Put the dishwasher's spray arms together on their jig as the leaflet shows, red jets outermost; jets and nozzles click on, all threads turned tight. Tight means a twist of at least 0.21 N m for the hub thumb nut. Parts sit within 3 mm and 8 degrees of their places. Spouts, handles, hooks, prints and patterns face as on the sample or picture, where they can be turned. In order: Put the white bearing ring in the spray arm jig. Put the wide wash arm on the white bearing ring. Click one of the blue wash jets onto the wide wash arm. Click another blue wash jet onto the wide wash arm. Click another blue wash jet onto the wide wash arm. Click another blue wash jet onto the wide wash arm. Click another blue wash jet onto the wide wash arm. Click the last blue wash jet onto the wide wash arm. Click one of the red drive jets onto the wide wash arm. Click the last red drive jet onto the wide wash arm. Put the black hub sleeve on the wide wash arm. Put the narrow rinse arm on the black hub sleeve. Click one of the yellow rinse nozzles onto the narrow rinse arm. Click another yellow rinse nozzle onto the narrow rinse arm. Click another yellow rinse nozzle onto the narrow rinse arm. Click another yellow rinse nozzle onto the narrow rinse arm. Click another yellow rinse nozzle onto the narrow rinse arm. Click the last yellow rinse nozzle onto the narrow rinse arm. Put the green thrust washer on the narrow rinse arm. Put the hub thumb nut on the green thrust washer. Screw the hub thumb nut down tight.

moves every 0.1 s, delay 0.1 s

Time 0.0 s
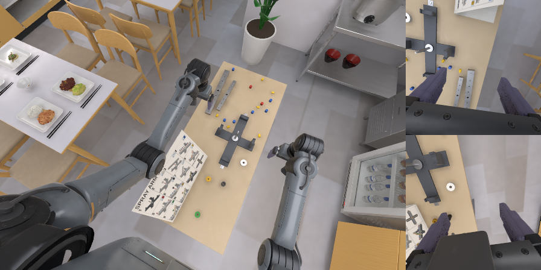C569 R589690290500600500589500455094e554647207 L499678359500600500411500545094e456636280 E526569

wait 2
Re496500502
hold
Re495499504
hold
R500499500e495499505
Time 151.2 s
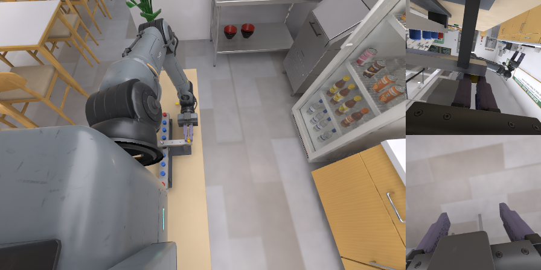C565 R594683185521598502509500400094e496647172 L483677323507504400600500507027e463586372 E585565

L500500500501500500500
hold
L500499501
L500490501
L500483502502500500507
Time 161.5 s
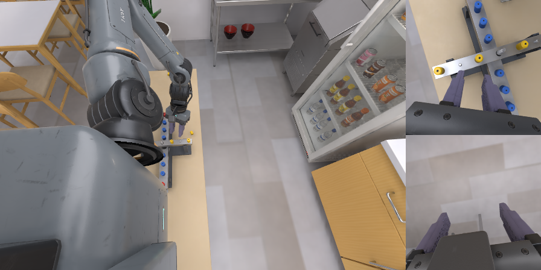C565 R594683185521598502509500400094e496647172 L469677333485594470411501546034e444547370 E585565

L509506513519525486500
L509506512516527486500
L509506511513529487500
L509506510509531488500e496498499
L510507509505533490500e496500499
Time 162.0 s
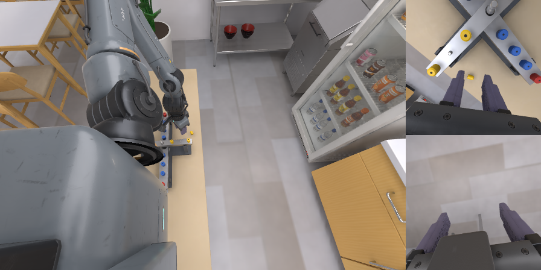C565 R594683185521598502509500400094e496647172 L474680340505600503446500584034e443546370 E585565

L509508509502534494500e499502500
L508508507501535498500
L507508506500535499500
L506509506500535500500
L506510506500535500500
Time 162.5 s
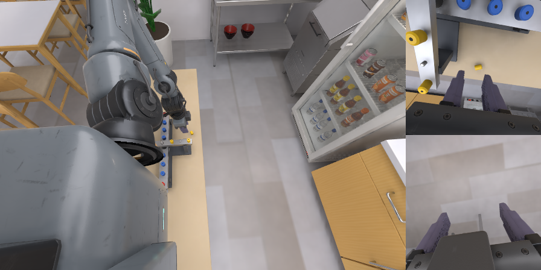C565 R594683185521598502509500400094e496647172 L479684344514599499509500600034e445548370 E585565

L506510505500535500500
L506511505500535500500
L506513506500534500500
L505515506500534500500
L505517505500533500500
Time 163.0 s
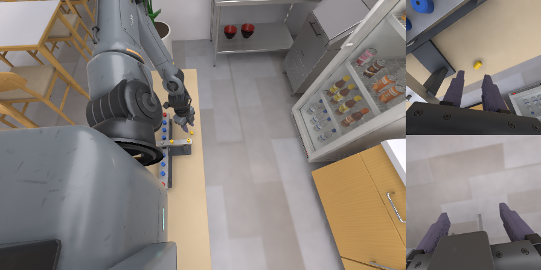C565 R594683185521598502509500400094e496647172 L482691347510599490569500573034e450554372 E585565

L503519504500525500500
L502518503500517500500
L501511502501509500500
hold
hold
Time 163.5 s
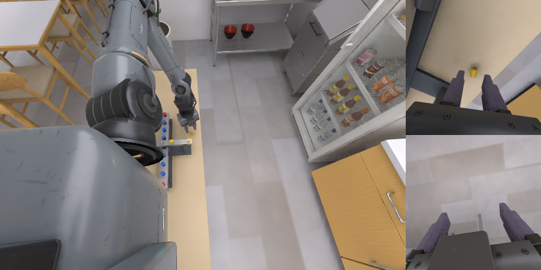C565 R594683185521598502509500400094e496647172 L483699349506599488590500544034e453560374 E585565

hold
L500508500500499500500
L500516500
L500519500500499500500
L500517501500499500466
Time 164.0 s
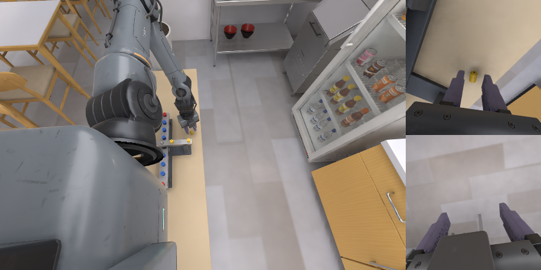C565 R594683185521598502509500400094e496647172 L484705349507599488589500546034e456565374 E585565

L499510501
hold
hold
hold
hold
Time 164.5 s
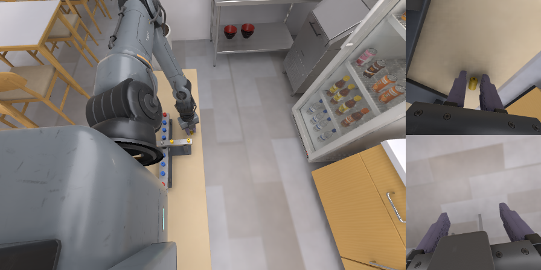C565 R594683185521598502509500400094e496647172 L483707349506599488589500546015e457567374 E585565

hold
hold
L500498500500498500500
L497492498500491500500
L492485497500483500500
L487481496500475500500
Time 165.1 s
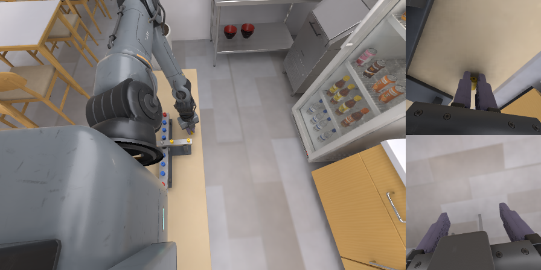C565 R594683185521598502509500400094e496647172 L483705349508599489584500554014e455564374 E585565

L485481494500468500500
L483482492499465500500e487481497
L483483492499464500500e486484496
L483484493500464500500
L482484493500464500500
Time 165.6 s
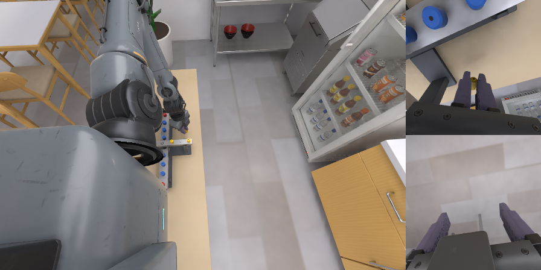C565 R594683185520598502509500400094e496648172 L474695345513599495536501593014e448554372 E585565

L481484493500465500500
L481485493500465500500
L480485492500465501500
L479485492499465503500
L478486491497466507500
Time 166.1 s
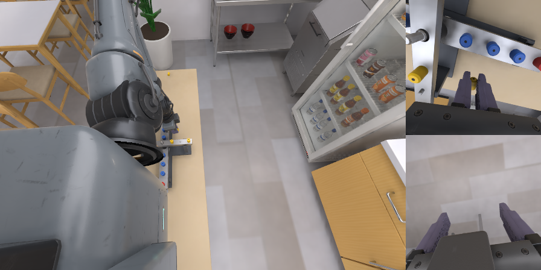C565 R594683185521598502509500400094e496647172 L463686341512599504469500595014e445546370 E585565

L477486490494467510500
L477486489490469513500
L477486487486471514500e494486493
L478486486482472515500
L479487486478474515500
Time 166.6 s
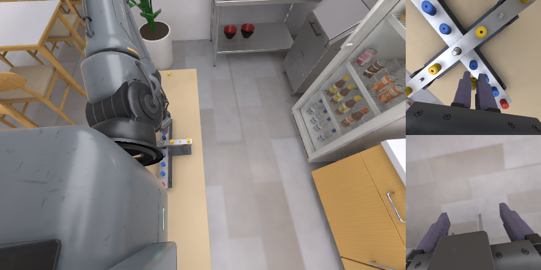C565 R594683185521598502509500400094e496647172 L450678334491599487420501561014e442537367 E585565

L480487486475477514500
L482486485473480512500
L482486484471484510500
L482485484468487509500
L483485485466491509500
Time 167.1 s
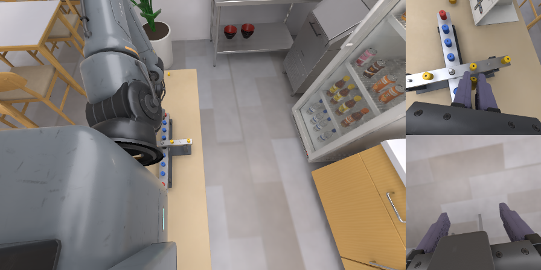C565 R594683185521598502509500400094e496647171 L440670326483575436403500526014e445542369 E585565

L484485486465496508500
L485486488466499507500
L487490490468499506500
L491500493477499504500
L495510495486500502500
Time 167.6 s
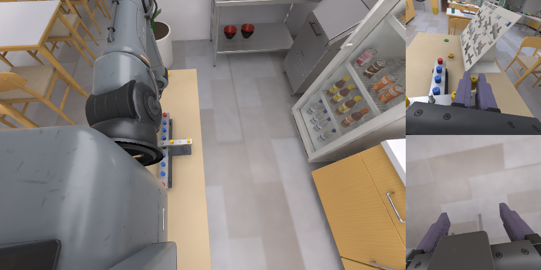C565 R594683185521598502509500400094e496647171 L431664321482522404402500518014e456569374 E585565

L498519498494501501500
L499524499
L500516499
hold
hold
